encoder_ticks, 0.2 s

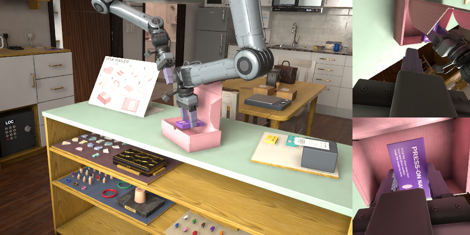R joints 8 21 -90 100 20 -81 83, 167 -2 86, 19 -5 -98, -23 -97 0, 56. L joints 18 68 -64 126 -50 -13 111, 209 176 225, -13 -52 -85, -20 -82 53, 0. Torso joints 647. Base. Camera -761 -889 509, 66 69 -30, 73 -68 4
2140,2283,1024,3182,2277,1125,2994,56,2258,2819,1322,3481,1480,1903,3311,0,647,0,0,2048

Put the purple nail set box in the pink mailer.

2107,2248,1070,3066,2253,1217,2980,46,2258,2819,1322,3481,1481,1904,3310,0,647,0,0,2048
